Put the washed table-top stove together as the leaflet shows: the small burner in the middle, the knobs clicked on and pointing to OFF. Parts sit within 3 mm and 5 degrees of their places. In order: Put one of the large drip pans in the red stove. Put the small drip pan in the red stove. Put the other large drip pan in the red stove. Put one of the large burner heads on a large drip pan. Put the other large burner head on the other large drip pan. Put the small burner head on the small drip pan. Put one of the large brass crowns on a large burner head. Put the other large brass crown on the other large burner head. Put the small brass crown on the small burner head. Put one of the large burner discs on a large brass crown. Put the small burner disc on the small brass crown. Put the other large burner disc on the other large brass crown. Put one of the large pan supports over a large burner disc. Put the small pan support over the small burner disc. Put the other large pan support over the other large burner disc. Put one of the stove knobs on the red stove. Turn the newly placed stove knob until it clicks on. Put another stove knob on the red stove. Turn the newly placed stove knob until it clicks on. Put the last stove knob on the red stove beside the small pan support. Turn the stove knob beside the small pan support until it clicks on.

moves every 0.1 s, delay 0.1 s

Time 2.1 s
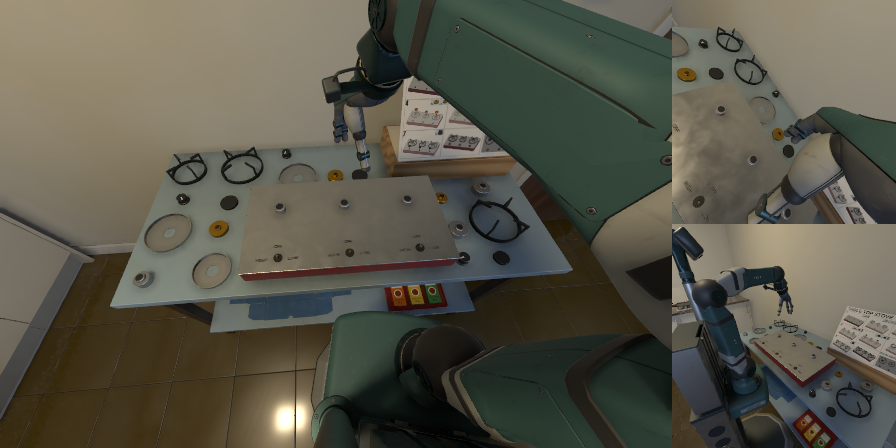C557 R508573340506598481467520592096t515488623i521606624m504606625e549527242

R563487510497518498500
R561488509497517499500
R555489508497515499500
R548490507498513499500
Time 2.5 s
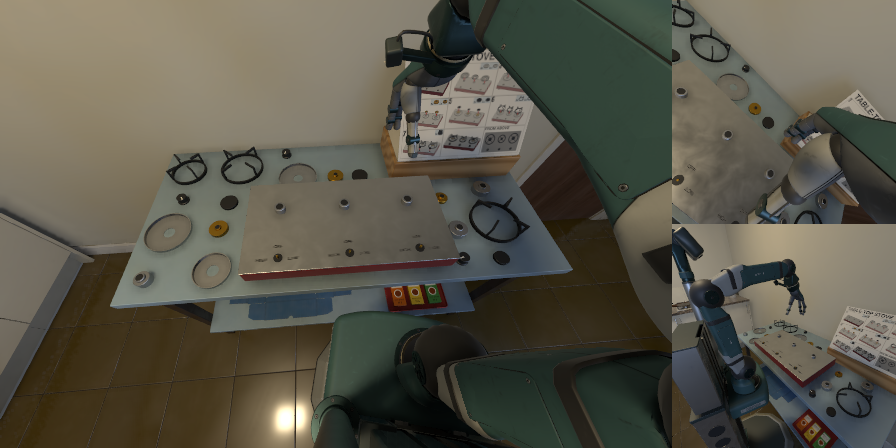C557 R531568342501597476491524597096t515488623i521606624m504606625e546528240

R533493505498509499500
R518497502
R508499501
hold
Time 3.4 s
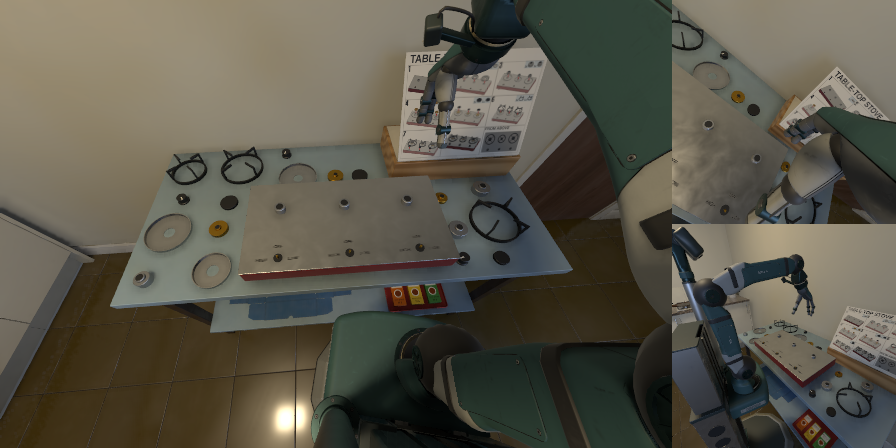C557 R542566344500596474501526596096t515488623i521606624m504606625e544527243

R501500500
hold
hold
R486507497502496500500t500507501i500494501m500493500
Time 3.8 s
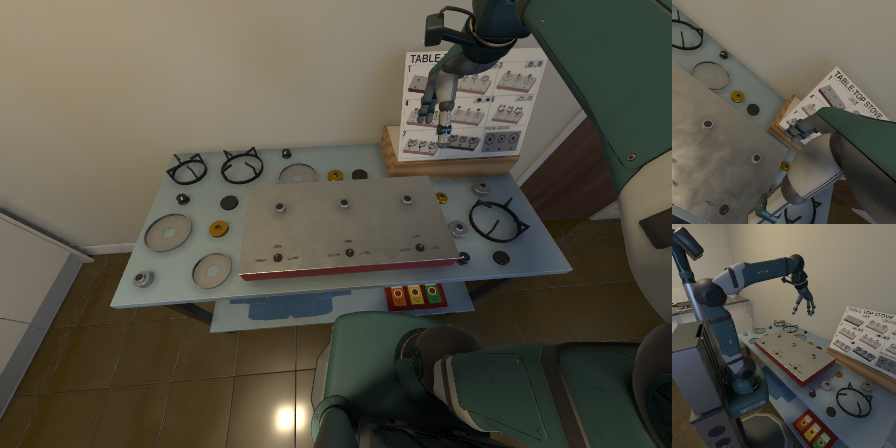C557 R542566344500597474501526596096t515488623i521606624m504606625e544527243

R471515495503491500500t500512501i500488501m500488500
R457520495503487500500t500513501i500486501m500488500
R450523497503485501500t500512500i500489500m500488500
R446525496504484501500t500512500i500489500m500488500
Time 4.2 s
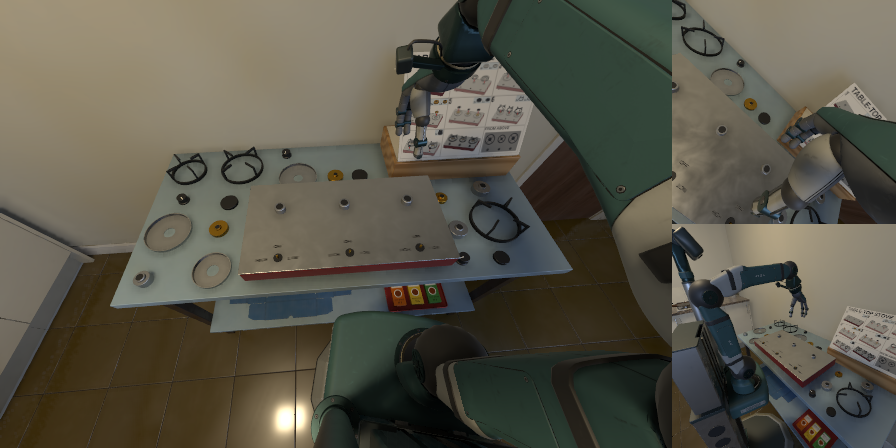C557 R530572343503597477488523597077t515501624i521592626m504594625e545528240

R444524492504483501500t500512500i500489500m500488500
R444524488504484502500t500512500i500489500m500488500
R445525485504484502500t500511500i500488500m500488500
R446524481504484502500t500510500i500488500m500488500
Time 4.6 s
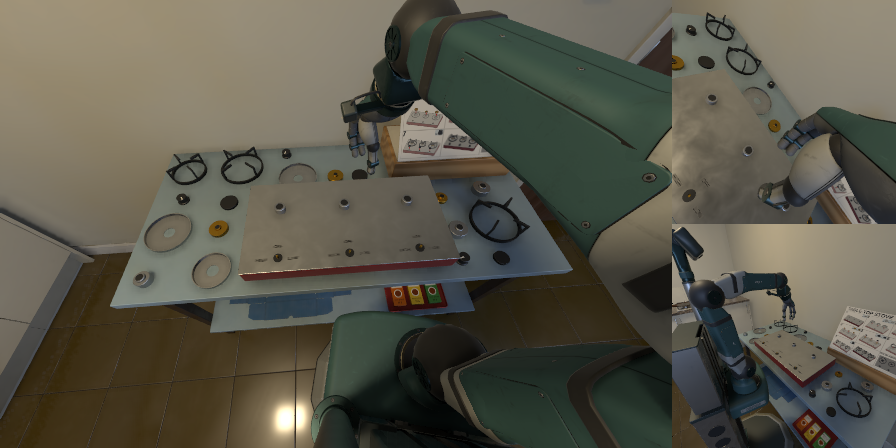C557 R509582340507598484466518592048t515515625i521578626m504579625e549528240

R446524478504484503500t500509500i500487500m500488500
R447525476503485503500t500510500i500494500m500489500
R449526473503485503500t500510500i500493500m500495500
R452526470503485503500t500504500m500496500
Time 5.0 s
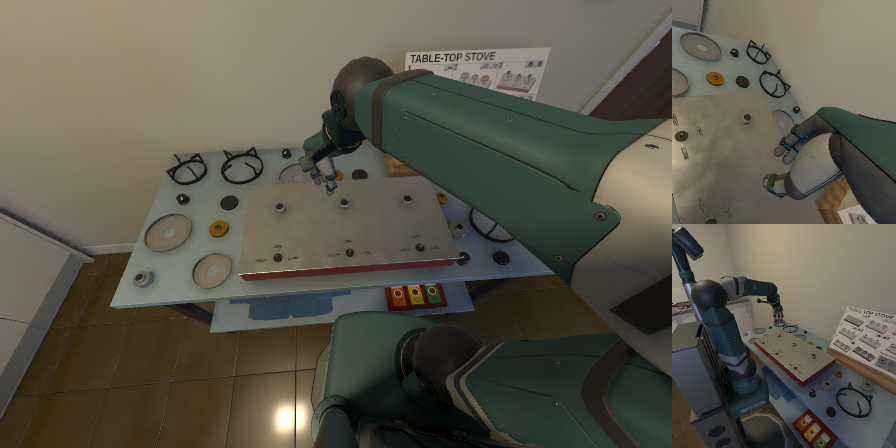C557 R489593333507599490446512583023t515527625i521565626m504564626e552528241

R453526469503485504500t500501500i500498500m500499500
R451527472503485504500t500504498i500495498m500496499
R449527476503486504500t500502500i500499500m500499500
R450525480503488504500
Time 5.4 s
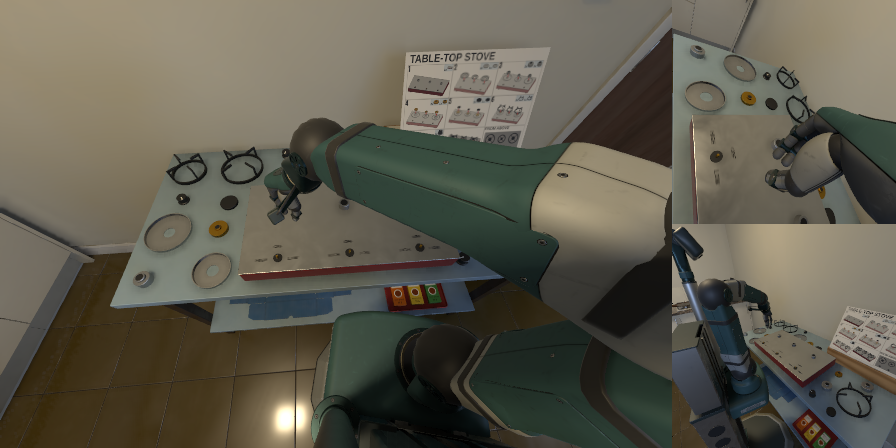C557 R471604323505600496429506570013t515532624i521560625m504561625e552527245

R454523481502489504500
R460520484502491503500i500501500
R467516487501493503500
R480509491
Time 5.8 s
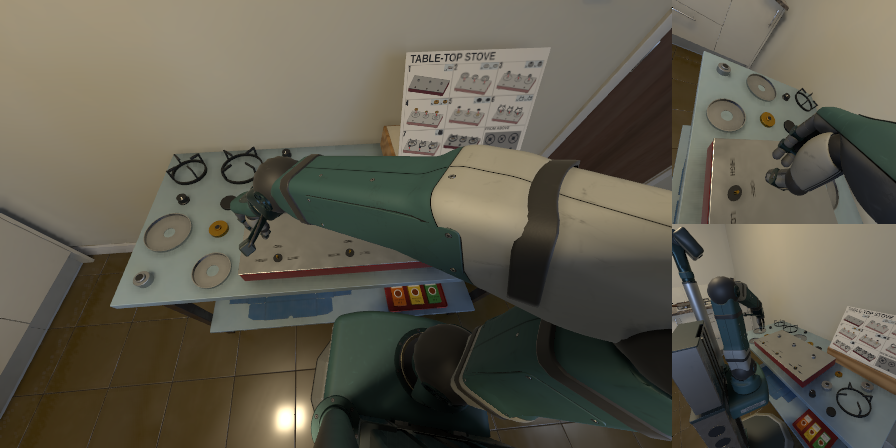C557 R454612317502600500419502559014t515532625i521561626m504561625e545526253

R492503495
hold
hold
hold
hold
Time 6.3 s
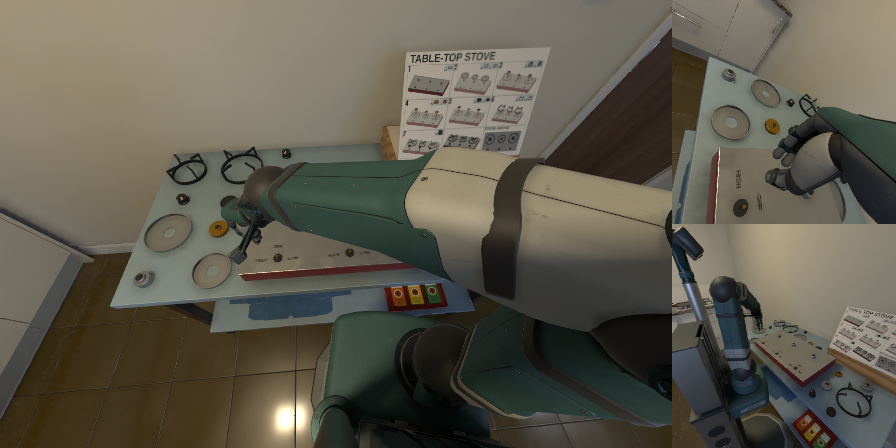C557 R450614315500600500418500558014t515532625i521562626m504561625e542527255

R499500500
hold
hold
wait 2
B500500494
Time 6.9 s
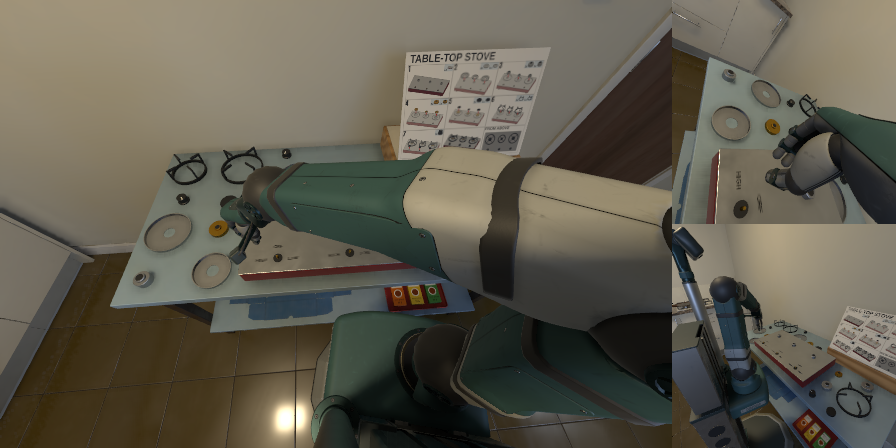C557 R450614315500600500418500558014t515532625i521562626m504561625e542527255

B500500484
B500500471
B500500460
B500500449
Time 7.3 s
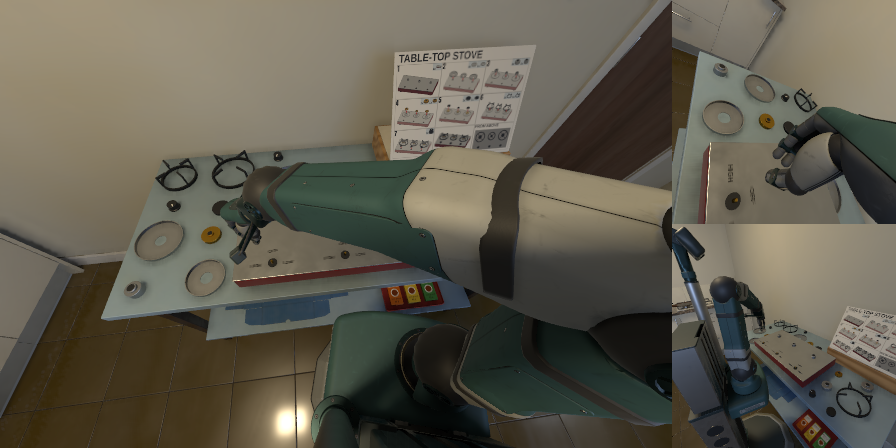C557 R450614315500600500418500558014t515532625i521562626m504561625e542527255

B500500440
R501500500 B500500432
B500500426
R501499501 B500500422
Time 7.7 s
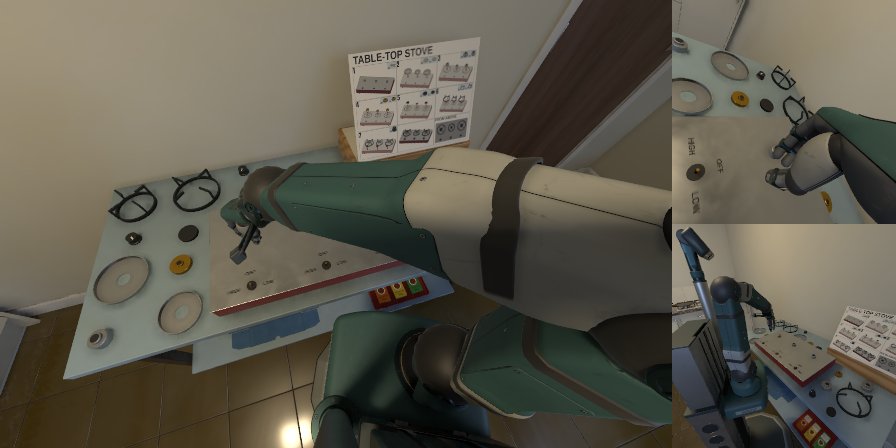C557 R450614315500600500418500558014t515532625i521562626m504561625e542527255

B500500418
B500500418
B500500418
B500500420
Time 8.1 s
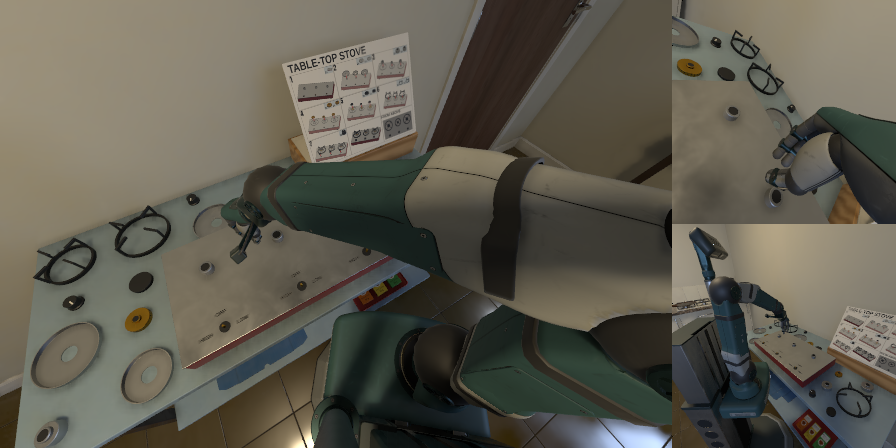C557 R450614316500600500418500558014t515532625i521562626m504561625e542527255

B500500424
B500500431
R500500500 B500500439
B500500448
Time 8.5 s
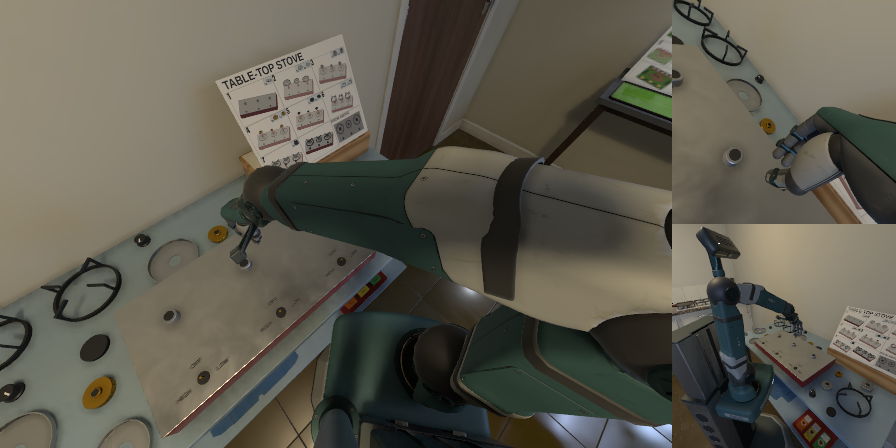C557 R450614316500600500418500558014t515532625i521562626m504561625e542527255

R500500500 B500500457
B500500469
R500500499 B500500481
B498500492
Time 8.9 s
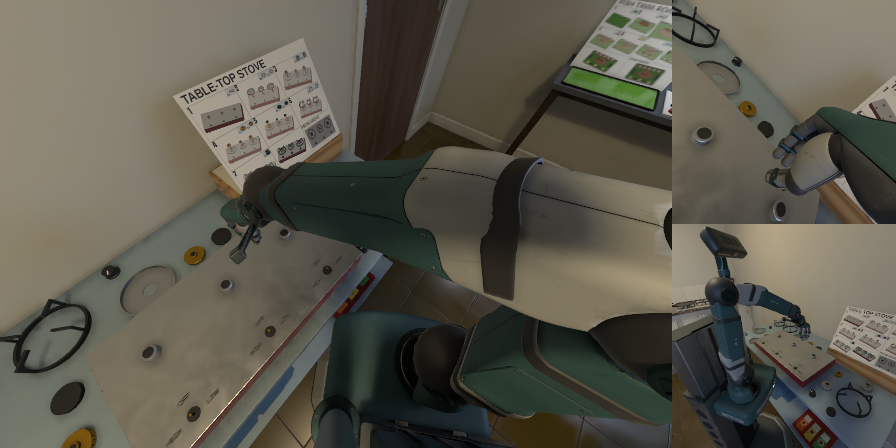C557 R450614315500600500418500558014t515532625i521562626m504561625e542527255

B489500499
B474500501
B460500501
B456500501
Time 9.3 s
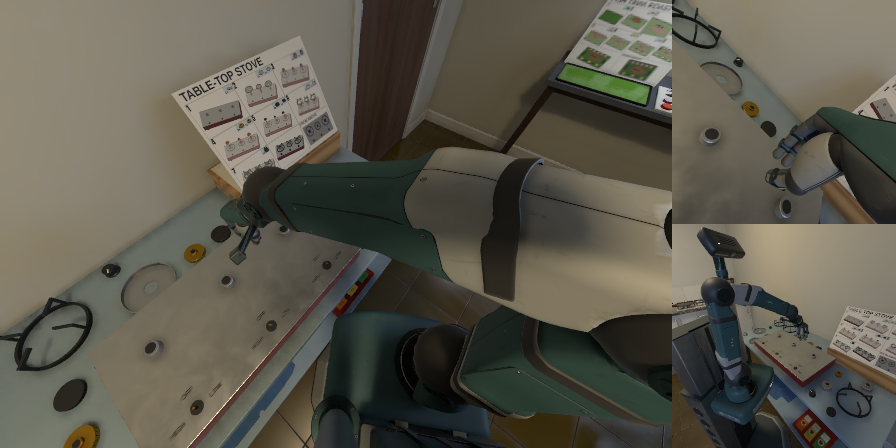C557 R450614315500600499418500558014t515532625i521562626m504561625e542527257

R500500500 B462500501
B478500501
B492500504
B500500515
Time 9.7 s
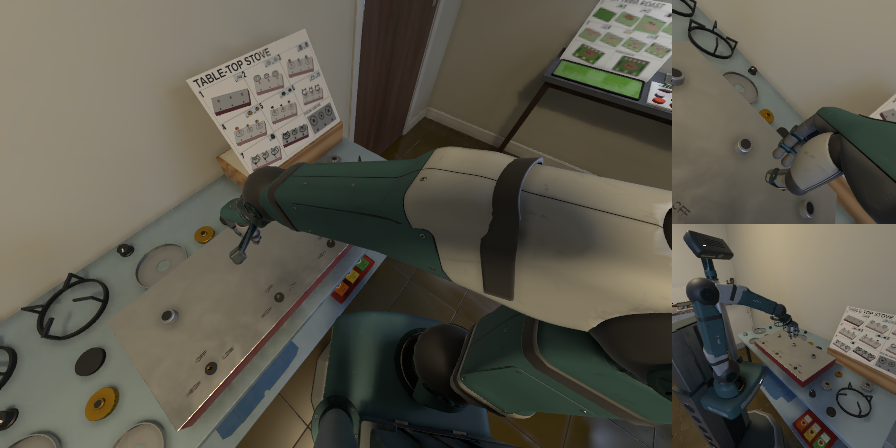C557 R450614316500600500418500558014t515532625i521562626m504561625e542527256

B501500531
R499499498 B500500546
R499500499 B500500558
R500500499 B500500568
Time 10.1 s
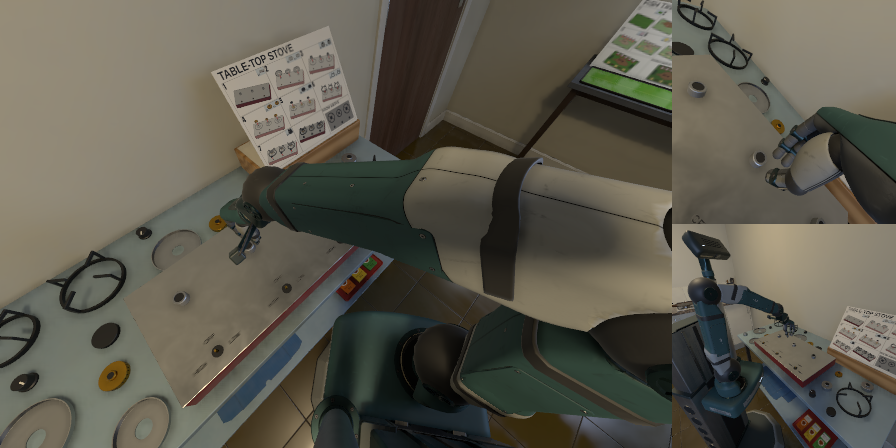C557 R450614315500600500418500558014t515532625i521562626m504561625e542527255

R500500499 B500500574
B500500576
B500500575
B500500570
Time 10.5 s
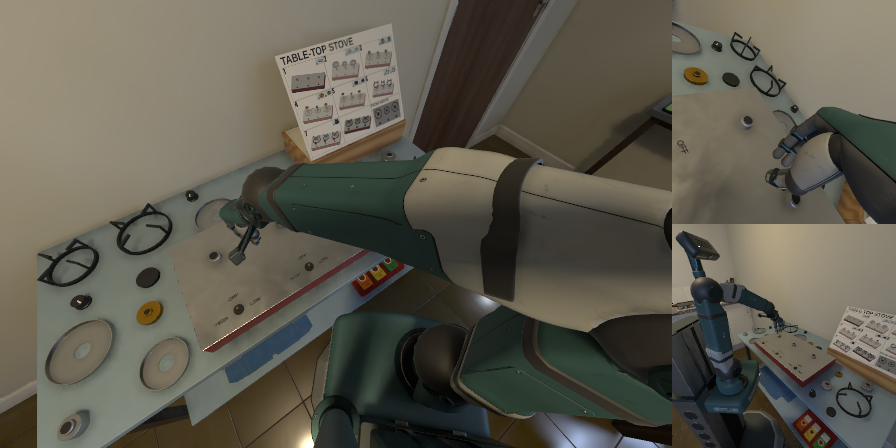C557 R450614315500600500418500558014t515532625i521562626m504561625e543527255

B500500562
B500500551
B500500537
R500500500 B500500521
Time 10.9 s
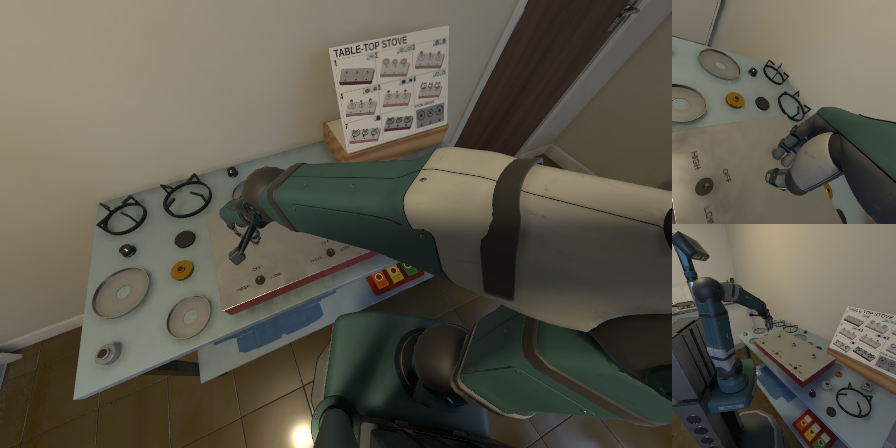C557 R450614315500600500418500558014t515532625i521562626m504561625e542527255

R500500501
R501500501
hold
hold
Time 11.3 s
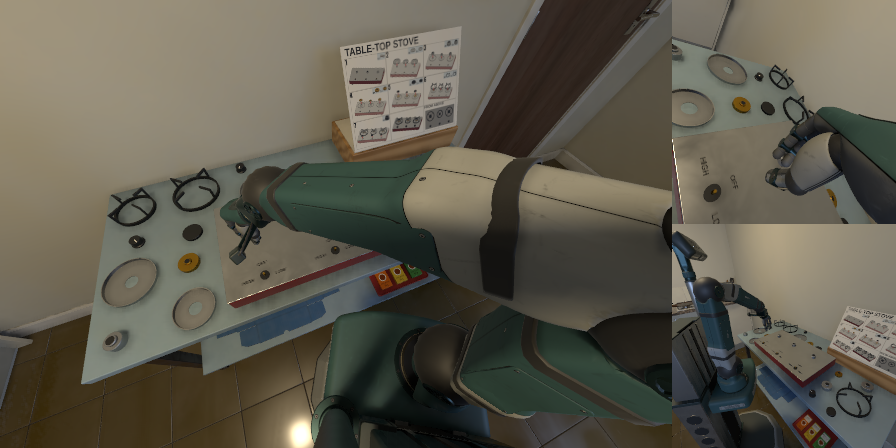C557 R450614315500600500418500558014t515532625i521562626m504561625e542527255

hold
R486506497500498500500
R472513494501495501500
R458519492501493501500
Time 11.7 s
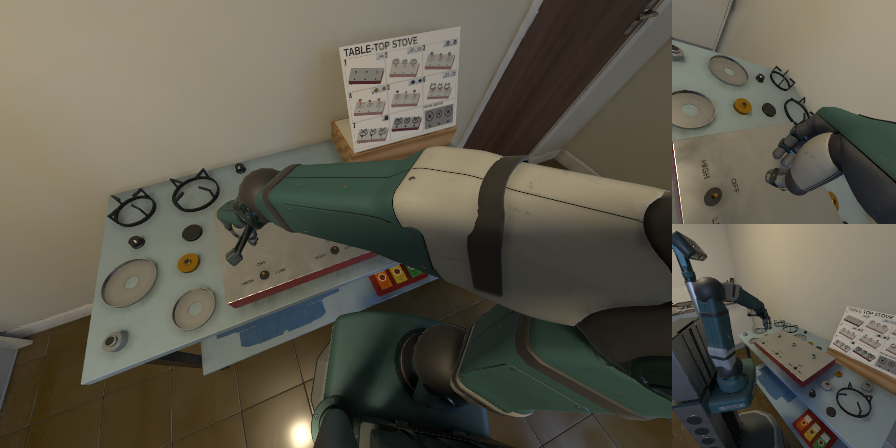C557 R446615315500600500417500556014t515532625i521562626m504561625e540527256

R452522491501492502500
R449523489501492502500
R448524488501493502500
R448523487501493502500
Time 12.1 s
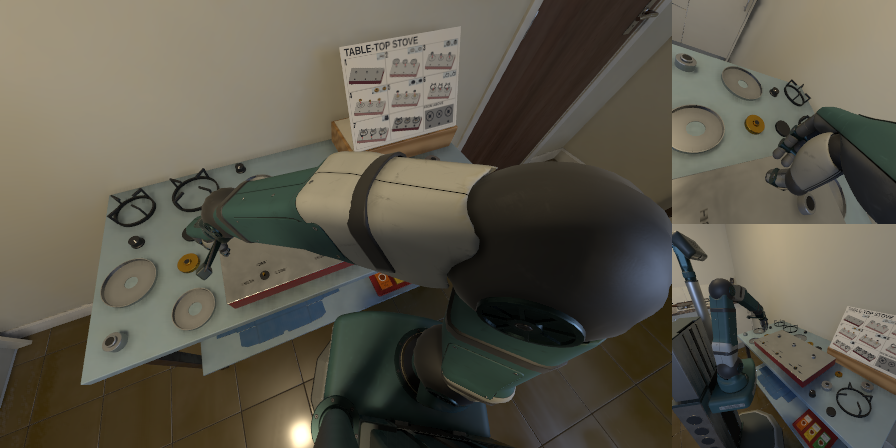C557 R427624312499600501412498547014t515532625i521562626m504561625e526529264

R448523488501494502500
R448523488501494503500
R448523488501494503500
R449523488501495503500
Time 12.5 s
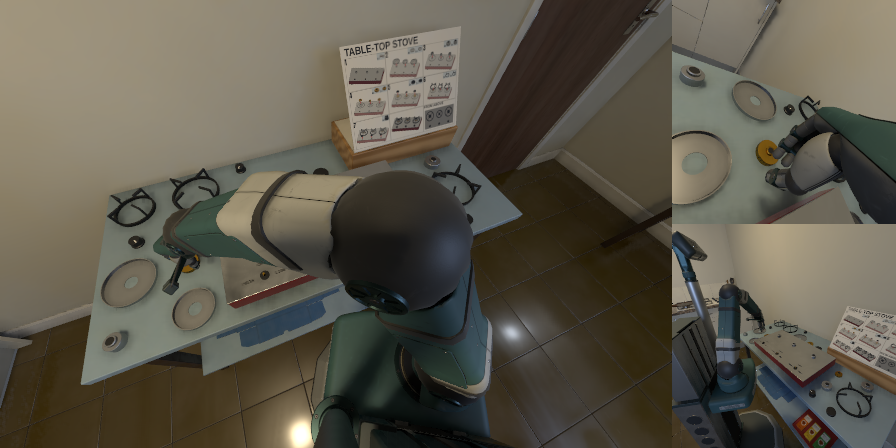C557 R406634308496600502408496538014t515532625i521562626m504561625e508536269

R448523489500495503500
R449523489500496503500
R450522489501496502500
R456519490501496502500
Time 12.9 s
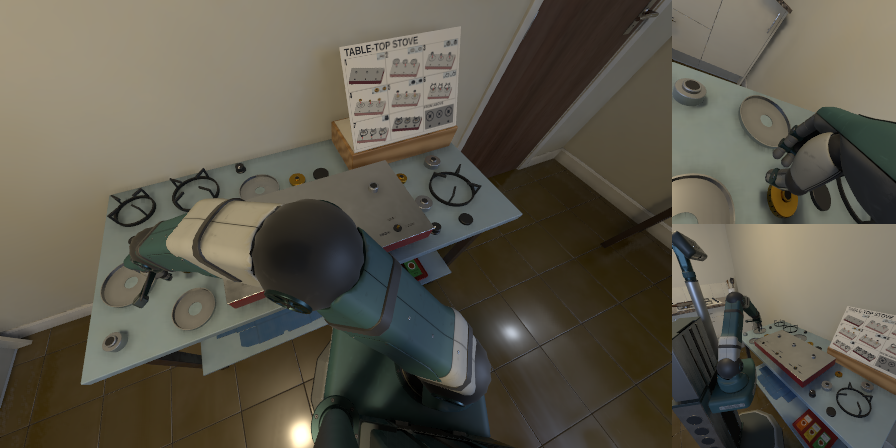C557 R385644304494600502406494532014t515532625i521562626m504561625e491547272

R462517492501497502500
R474517494500498502500
R485517496500499502500
R494510498
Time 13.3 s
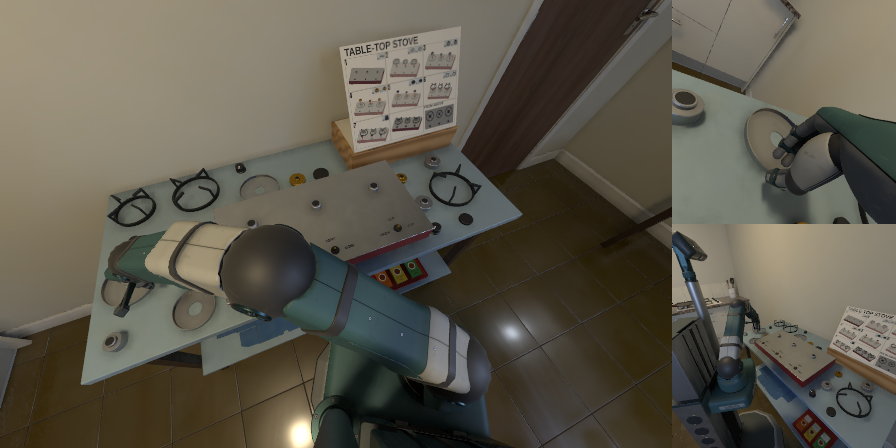C557 R372651301493600502404493528014t515532625i521562626m504561625e480559273

hold
hold
hold
R500506500
R500512500
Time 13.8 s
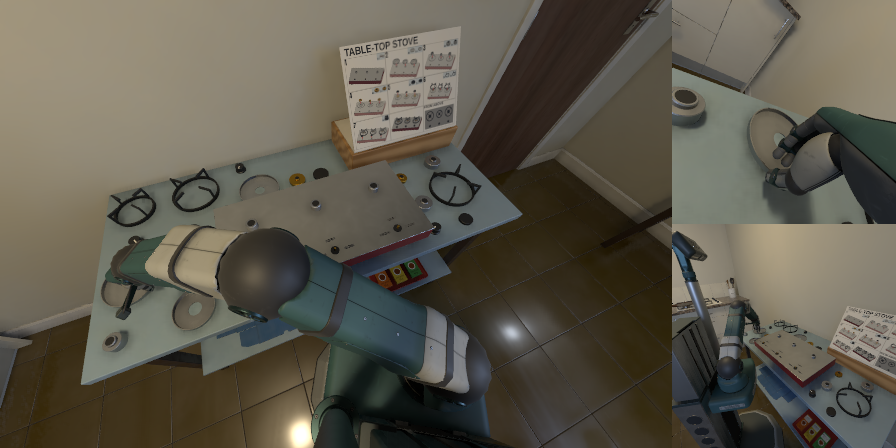C557 R371653301492600502404492528014t515532625i521562626m504561625e478561273

R500514500
R500511500
hold
hold
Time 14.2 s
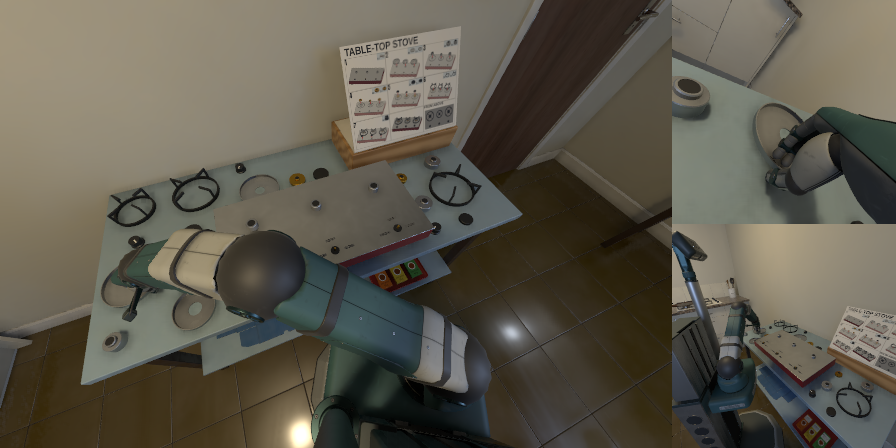C557 R371658301492600502404492528014t515532625i521562626m504561625e477563274

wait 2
Rt500506500i500494500m500495500
hold
Rt500506500i500493500m500494500
R501502500t500506500i500493500m500494500
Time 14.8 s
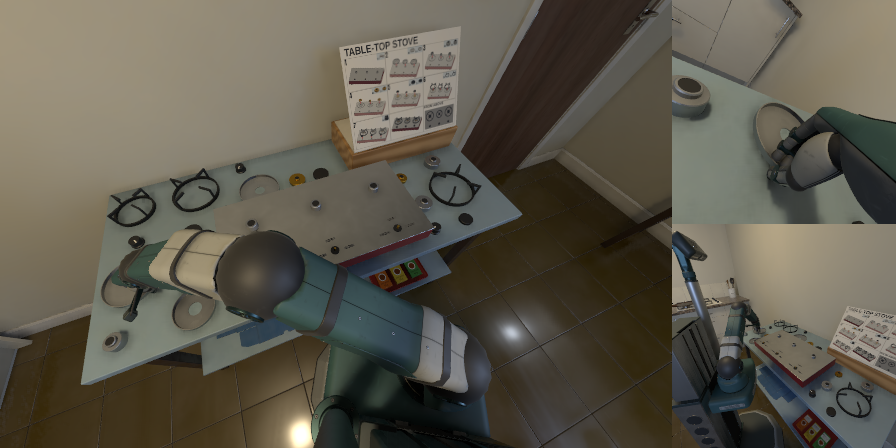C557 R371658301492600502404491528005t515537625i521557626m504557626e477563274

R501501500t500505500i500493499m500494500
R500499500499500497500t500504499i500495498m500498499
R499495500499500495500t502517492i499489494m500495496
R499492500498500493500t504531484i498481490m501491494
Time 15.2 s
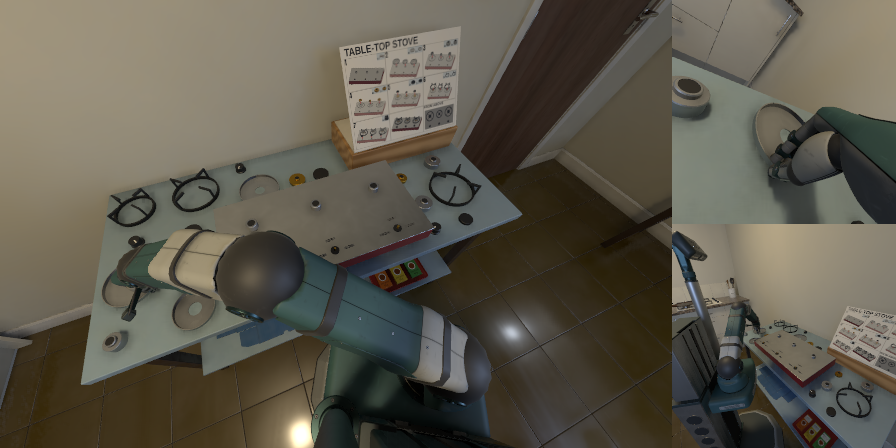C557 R371658301494600502404494528000t515539625i521552626m504554626e477564274

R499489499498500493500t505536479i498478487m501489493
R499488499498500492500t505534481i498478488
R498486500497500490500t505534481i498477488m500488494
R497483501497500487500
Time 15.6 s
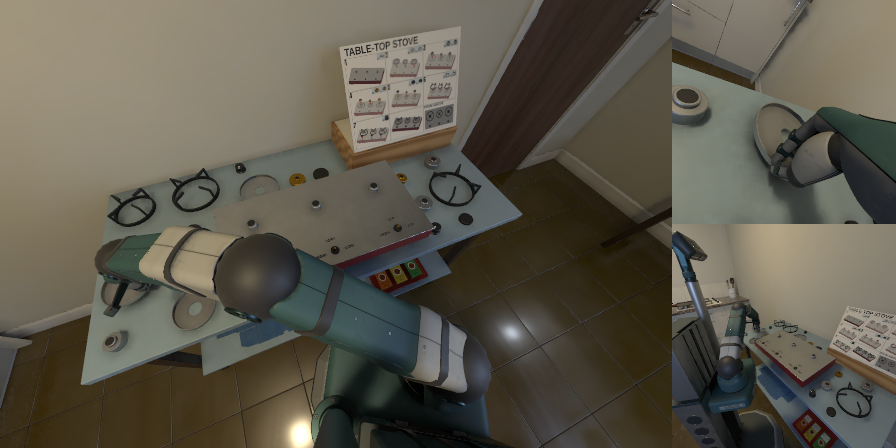C557 R371653300505600498404505528000t515543623i521552625m505553624e476565274

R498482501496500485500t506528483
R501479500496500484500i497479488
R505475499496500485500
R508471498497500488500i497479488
